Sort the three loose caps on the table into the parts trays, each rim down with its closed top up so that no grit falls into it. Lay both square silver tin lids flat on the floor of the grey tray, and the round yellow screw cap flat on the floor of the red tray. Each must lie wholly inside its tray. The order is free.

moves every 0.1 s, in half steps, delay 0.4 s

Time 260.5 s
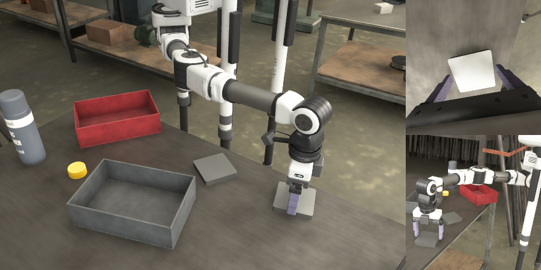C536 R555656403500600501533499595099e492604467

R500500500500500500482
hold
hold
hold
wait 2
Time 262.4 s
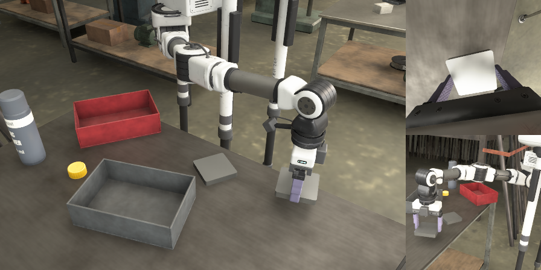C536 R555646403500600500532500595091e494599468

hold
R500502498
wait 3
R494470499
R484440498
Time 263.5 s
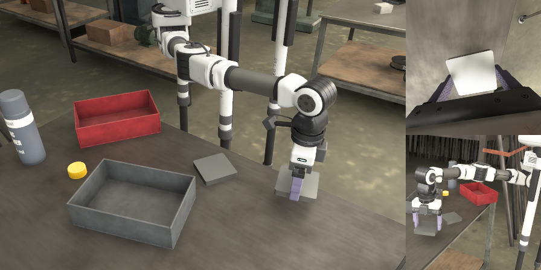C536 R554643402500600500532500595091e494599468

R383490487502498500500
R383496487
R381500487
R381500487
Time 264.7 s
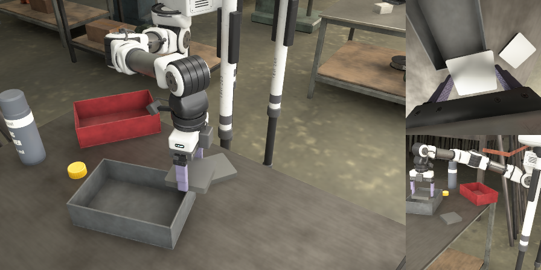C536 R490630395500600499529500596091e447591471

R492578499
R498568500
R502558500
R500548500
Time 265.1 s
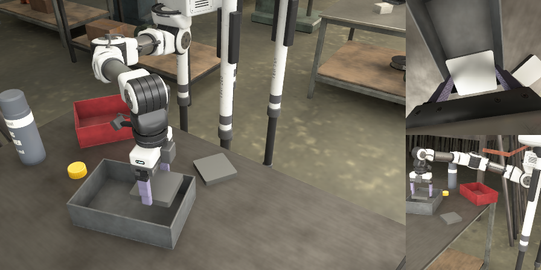C536 R474640393500600500528500596091e437595474

R500536500
R500526500500500500512
R500514500
hold
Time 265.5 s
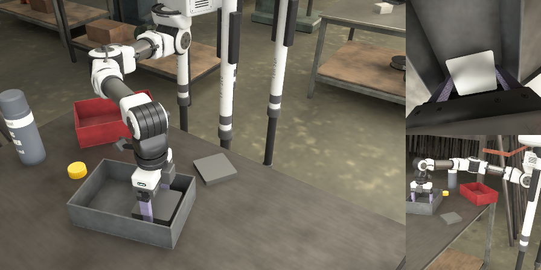C536 R473653393500600500528500596091e434603474

hold
hold
hold
R500474500
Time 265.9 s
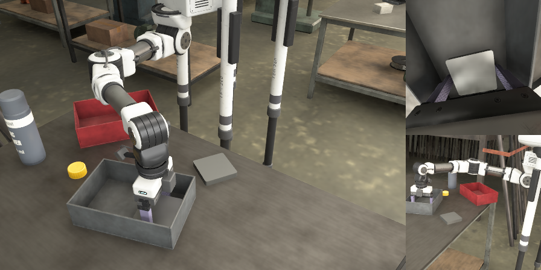C536 R473658393500600500528500596102e433605474

R500444500500500500507
R502414500
R504402503500496500500
R519408522500486500500
R538424544500476500500
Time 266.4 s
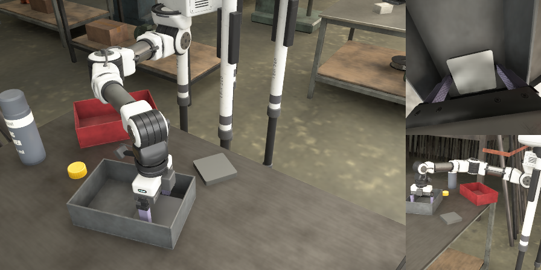C536 R473655393500600500528500596103e433605474

R557450563500470500500
R566470574500468500500
R571488582502468500500
R571496582502470500500
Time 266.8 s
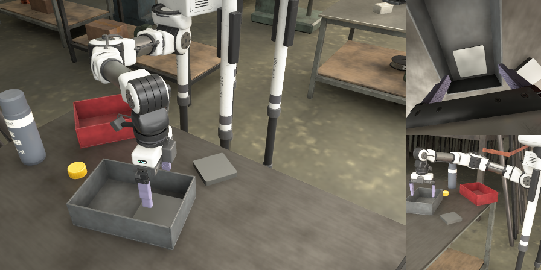C536 R476636396500600500522500598110e435596474

R571506582502470500500
R571516580502470500500
R566536574502470500500
R557556565502470498500
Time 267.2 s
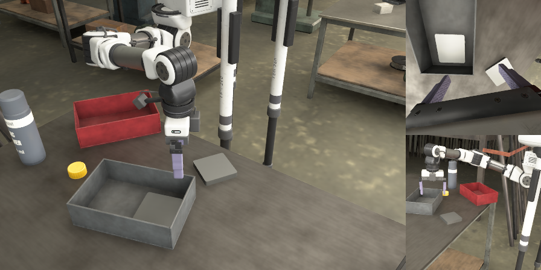C536 R489631411500600500500500600110e431592477

R540574547500470498500e497546490
R526580531500474500500
R514572514502480500500
R505556507502486500500
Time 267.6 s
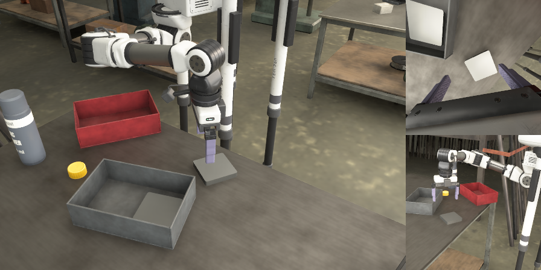C536 R503636426499600500479500598110e430592478

R500530502
R500510500
hold
R500500500500498500500
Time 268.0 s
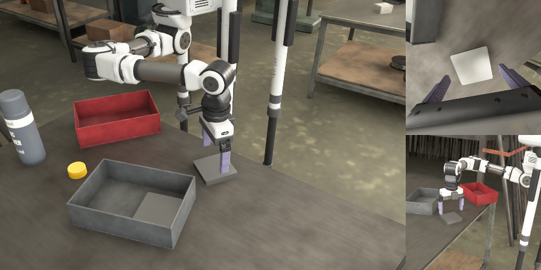C536 R507650432500600500463500593110e429601476

hold
hold
hold
R498514498500502500490
R496528497
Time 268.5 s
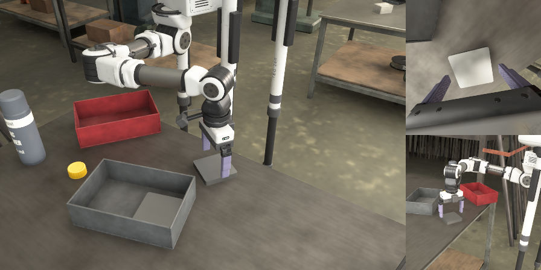C536 R507653432500600500461500592110e429603476

R496532497500500500500
R500526498
R500514500
hold
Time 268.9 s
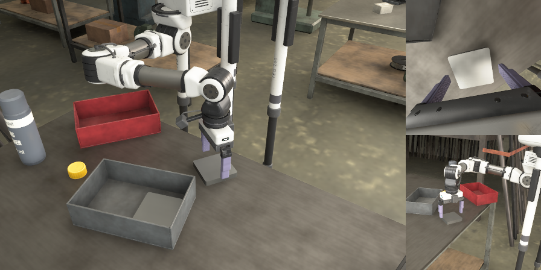C536 R507655432500600500461500592110e429603476

hold
R500500500500500500482
hold
hold
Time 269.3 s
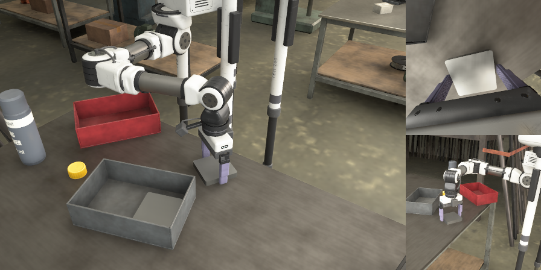C536 R507659432500600500461500592100e429606476

hold
hold
hold
R500498500
R500486500
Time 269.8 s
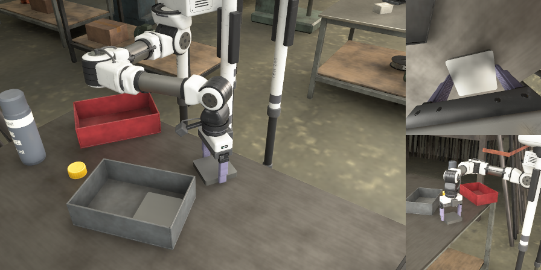C536 R507659432500600500461500592091e428606476

R500472500
R500458500
R500448500
R500438498
R500432500
R502440500
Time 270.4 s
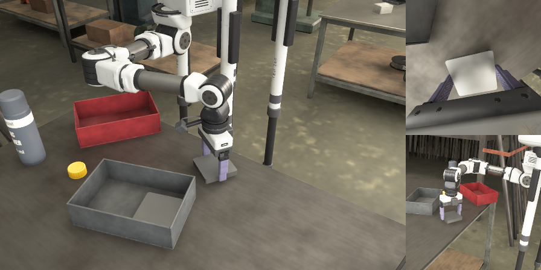C536 R507656432500600500461500592091e429604476

R502454500
R500476500
hold
hold
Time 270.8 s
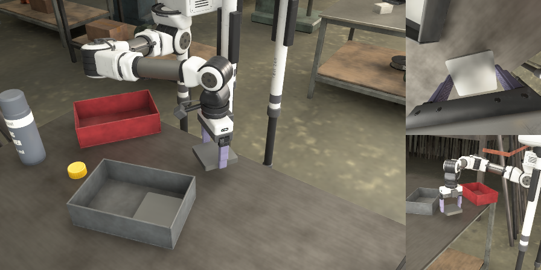C536 R507645432500600500461500592091e429598477

hold
R487478492500508500500
R470458484500516500500
R442454469500522500500
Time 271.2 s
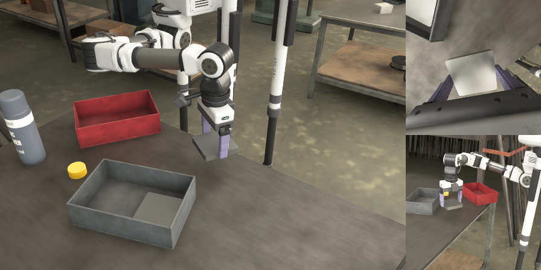C536 R507638432500600500461500592091e430595477

R418470458500526500500e469466528
R403484448500530500500e466470531
R401492448500530500500e469482526
R401498448498530500500
R401500448498530500500
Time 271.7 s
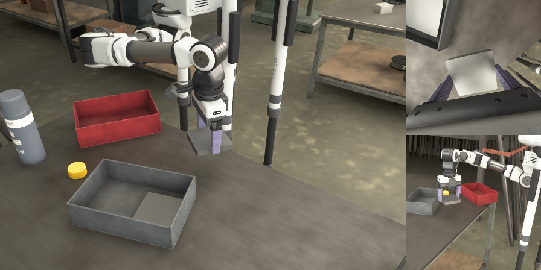C536 R501632429500600500469500595091e428592479

R400500446500528500500
R401500448500528502500
R403506448500530502500
R405514450498530502500
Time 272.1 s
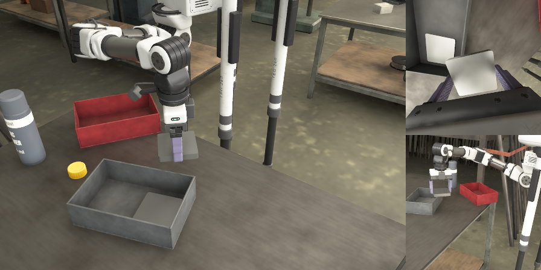C536 R481630418500600500489500599091e422588484

R413532455498528500500
R431550463498524500500
R459568477500518500500
R485576492
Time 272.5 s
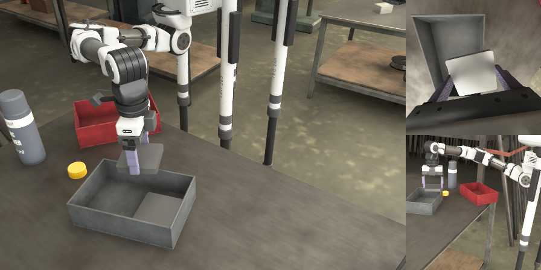C536 R461630407500600500510500599091e419589486

R498574500
R500564502
R500552500
R500542500
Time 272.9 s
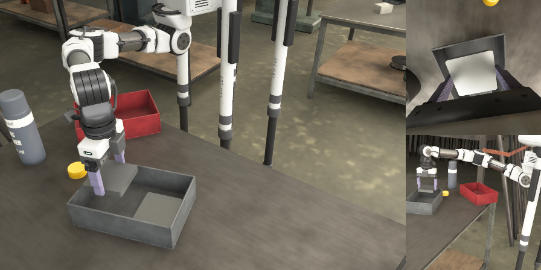C536 R447639400500600500527500596091e419594485

R500532500
R500524500500502500512
R502512500
hold
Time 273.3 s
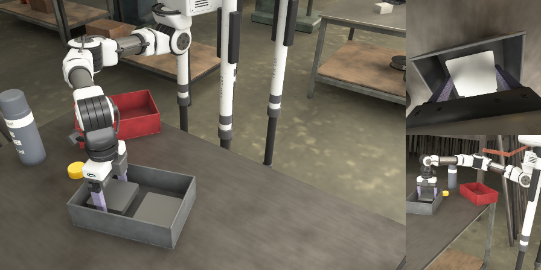C536 R446653400500600500528500596091e417601485

hold
R500502500
hold
hold
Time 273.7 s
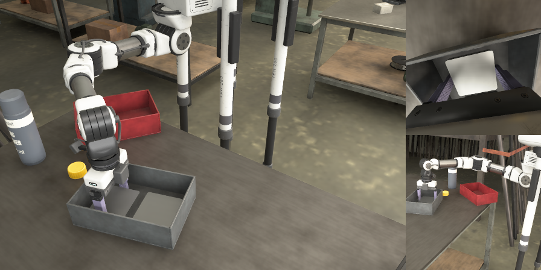C536 R446658400500600500529500596091e416603485

hold
R500472500
R500442500500500500466
R500412500500498500500
R495402505500496500500
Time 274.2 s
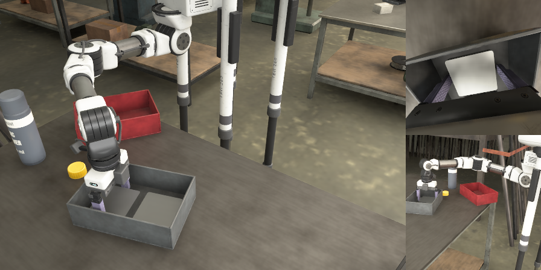C536 R446658400500600500529500596103e416603485

R477406521500490500500
R453424542500486500500
R433450561500482500500
R425474572500480500500
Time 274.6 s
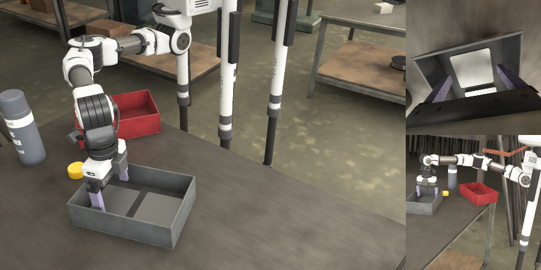C536 R446648400500600500528500596098e417598485

R421494577500480500500
R421508575502480500500
R422528571502482500500
R432548565502482498500
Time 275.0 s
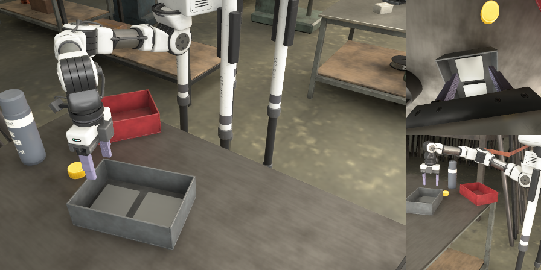C536 R438632407500600500520500598069e411590492

R448566551500482498500
R466578535500482500500
R484572516502486502500
R493556507502492500500
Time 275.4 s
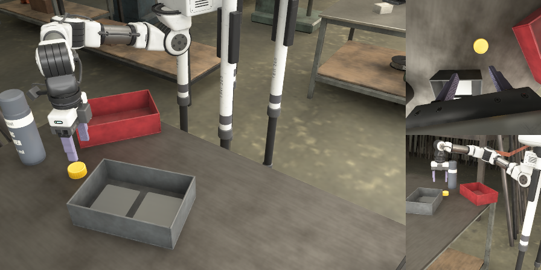C536 R422634422500600500506500600069e398591508

R498530502500496500500
R498512500
hold
hold
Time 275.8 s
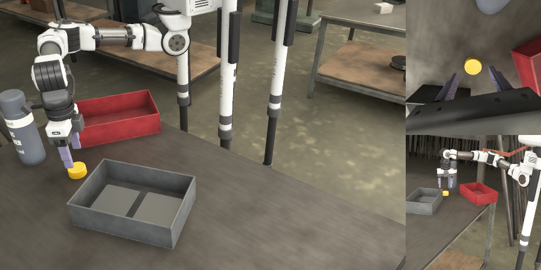C536 R414648430500600500494500600069e392599517

hold
R500510498e499514496
R499522496500500500487
R500530498
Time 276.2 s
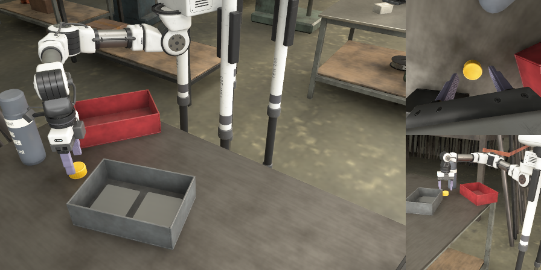C536 R414652430500600500492500600069e391601518

R500526498
R500520500
R500516500
hold
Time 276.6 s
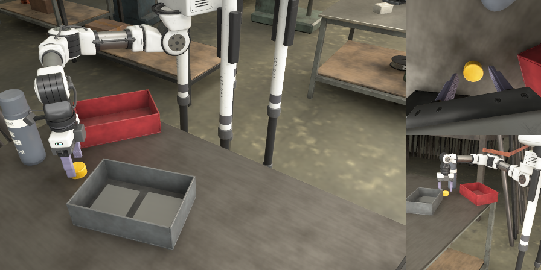C536 R414655430500600500492500600069e391603517

hold
hold
R500500500500500500482
R500500500
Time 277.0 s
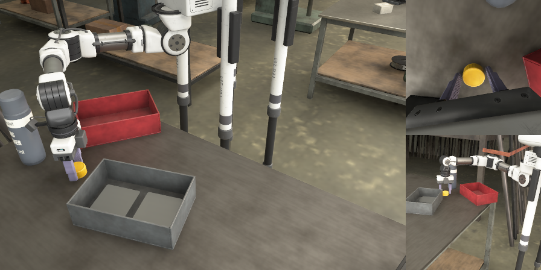C536 R414659430500600500492500600056e391605517

hold
hold
hold
hold
R500494500
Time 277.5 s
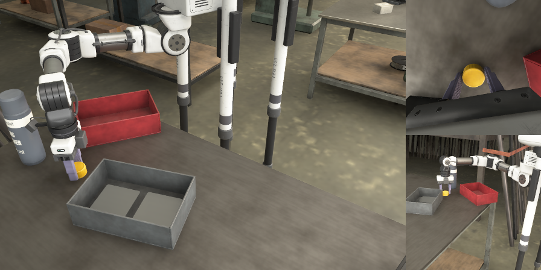C536 R414659430500600500492500600047e391605517

R500482500
R500466500
R500456500
R500454500
R500456500
R500468500
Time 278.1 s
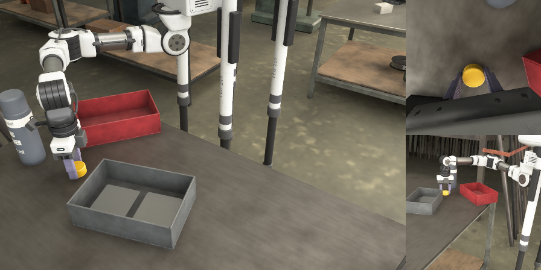C536 R414657430500600500492500600047e391605517

R500484500
hold
hold
R501470506500496500500
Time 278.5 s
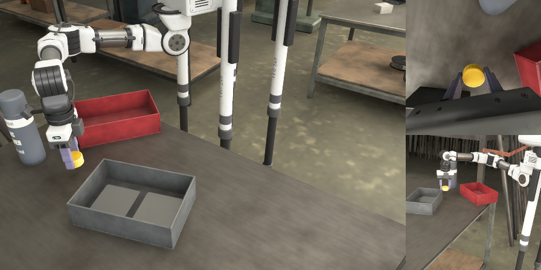C536 R414648430500600500492500600047e391600517

R504442516500492500500
R514424543500486500500
R521432572500484500500
R527450597502484500500e482462577
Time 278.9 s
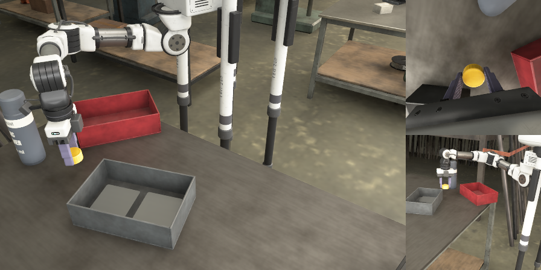C536 R414646430500600500492500600047e392599517

R530472609502484498500e482458595
R533490615502484498500
R533498615502484498500
R533504615502482500500
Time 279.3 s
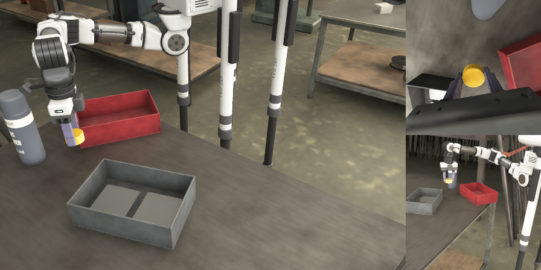C536 R416634438499600499484501599047e390593523

R533508615502482500500
R532522609502484498500
R529538597502486498500
R521562566502488498500
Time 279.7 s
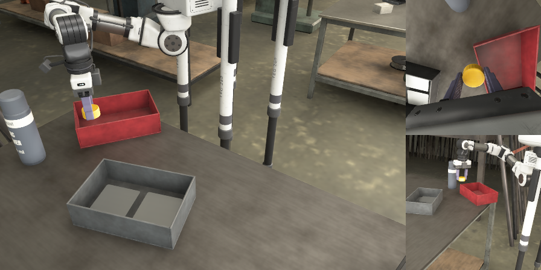C536 R423630460500600499473500596047e387588542

R510578533500492500500
R505580509500496500500
R502572502500498500500
R502558500
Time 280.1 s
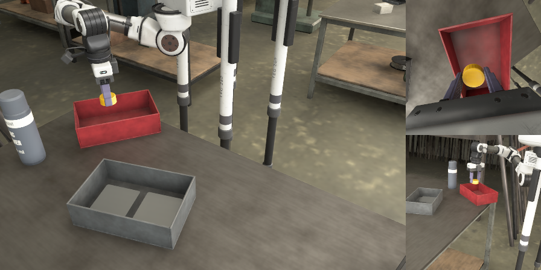C536 R429634482500600500462500593047e385591559

R500548500
R500536500
R500526502500500500521
R500514500
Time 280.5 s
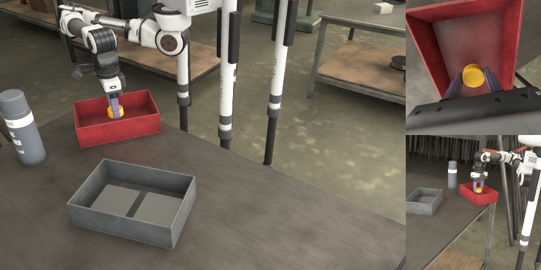C536 R430649486500600500458500591047e384600563

hold
hold
hold
hold
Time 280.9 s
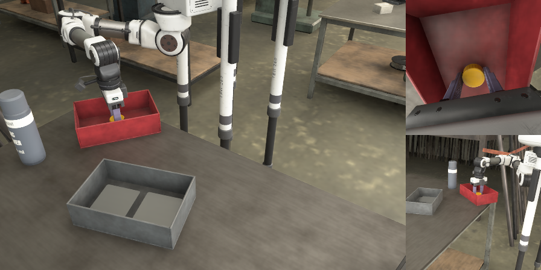C536 R430657486500600500458500591047e383603563

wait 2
R500476500
R500450500
R500426500
R500414500500500500540
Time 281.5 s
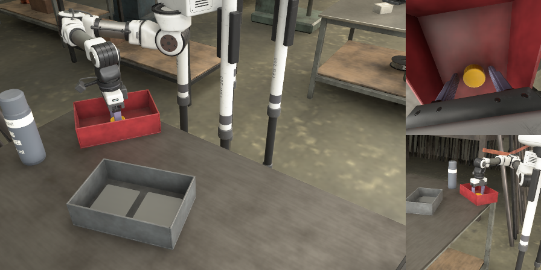C536 R430658486500600500458500591068e383604563

R500406500500500500540
R500404500500500500540
R500410500500500500540
R498420500500500500540
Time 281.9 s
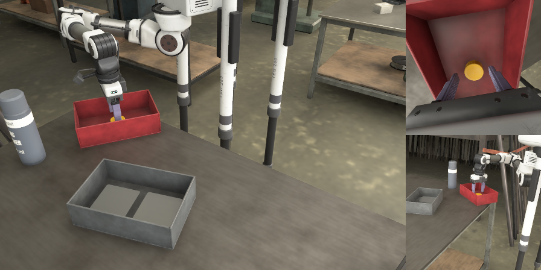C536 R430649486500600500458500591068e384599563

R498436500502500500533
R500454500
R500474498
hold
